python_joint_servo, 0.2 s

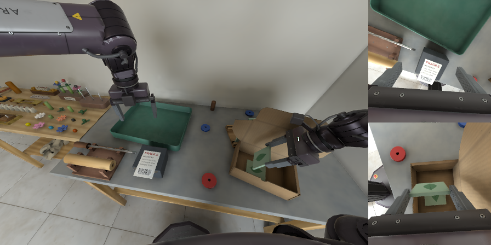R joints 55 124 -52 135 -55 33 -115, 324 -351 159, 27 39 -88, 83 -56 0, 80. L joints 138 19 -124 92 -75 44 154, 499 111 246, 0 0 -100, 0 -100 0, 110. Torso joints 660. Base. Camera 134 -12 554, 70 -9 -71, -13 -99 0
right.servo_j([0.954, 2.170, -0.900, 2.362, -0.953, 0.583, -2.006])
right.gripper.move(0.080)
left.servo_j([2.415, 0.337, -2.164, 1.598, -1.308, 0.774, 2.693])
left.gripper.move(0.110)
torso.move(0.660)
base.move(0.000, 0.000, 0.000)

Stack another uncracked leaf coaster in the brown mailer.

right.servo_j([0.906, 2.124, -0.994, 2.333, -0.886, 0.493, -2.051])
right.gripper.move(0.074)
left.servo_j([2.414, 0.335, -2.164, 1.595, -1.308, 0.775, 2.692])
